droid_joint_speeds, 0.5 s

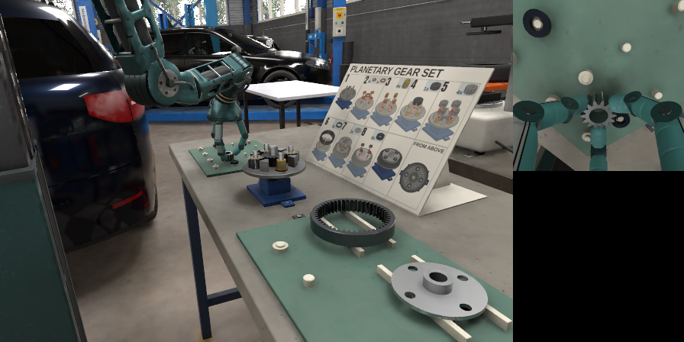R joints -24 9 89 39 -89 104, 389 215 33, 0 0 -100, 22 -97 0, 30, tips 0 -21 151, 18 11 150, -23 13 153. Torso joints 843. Base. Camera -18 -715 318, 45 83 -32, 87 -49 -5

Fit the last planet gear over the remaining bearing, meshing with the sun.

[0.30, -0.16, 0.81, -0.05, -0.31, 0.65, 0.90, 0.000, 0.000, 0.000, -0.002, 0.002, 0.002, 0.000, 0.000, 0.000, 0.000, 0.000, 0.000, 0.000]
